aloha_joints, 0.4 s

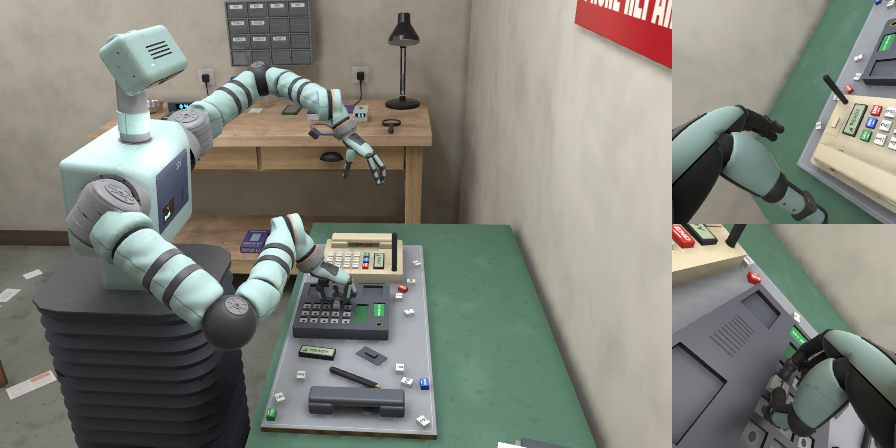R joints 59 37 -63 117 66 -116 121, 454 -64 42, 0 -1 -100, 100 -4 0, 5, tips 13 26 90, 16 49 92, 6 37 52. L joints 93 89 -81 118 101 -58 46, 492 254 215, 0 0 -100, -91 42 0, 81, tips 13 10 103, 18 -89 104, 3 -90 105. Torso joints 259. Base. Camera 577 -1141 756, -10 90 -43, 99 9 -3
[1.619, 1.553, -1.414, 2.054, 1.760, -1.009, 0.799, 1.00, 0.013, 0.010, 0.103, 0.018, -0.089, 0.104, 0.003, -0.090, 0.105, 1.025, 0.651, -1.096, 2.044, 1.147, -2.026, 2.118, 0.06, 0.013, 0.026, 0.090, 0.016, 0.049, 0.092, 0.006, 0.037, 0.052, 0.259, 0.000, 0.000, 0.000]

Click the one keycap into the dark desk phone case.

[1.622, 1.559, -1.413, 2.063, 1.759, -1.011, 0.804, 1.00, 0.013, 0.010, 0.103, 0.018, -0.089, 0.104, 0.003, -0.090, 0.105, 1.028, 0.652, -1.094, 2.056, 1.158, -2.053, 2.142, 0.00, 0.016, 0.042, 0.083, 0.018, 0.035, 0.083, 0.006, 0.037, 0.053, 0.259, 0.000, 0.000, 0.000]
